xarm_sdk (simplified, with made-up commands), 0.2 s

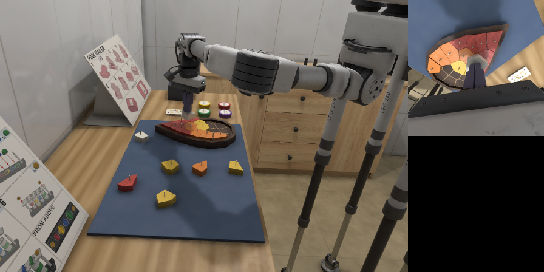R 617 -348 108, 0 0 -100, 58 -82 1, 2. Base. Camera 967 584 531, -36 -80 -47, -92 39 5
arm.set_servo_cartesian([616.8, -348.0, 108.0, 179.7, 0.0, 35.1])
arm.set_gripper_position(12)
base.move(0.0, 0.0, 0.0)

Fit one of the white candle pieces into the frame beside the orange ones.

arm.set_servo_cartesian([575.3, -310.9, 107.9, 180.4, 0.3, 58.3])
arm.set_gripper_position(0)
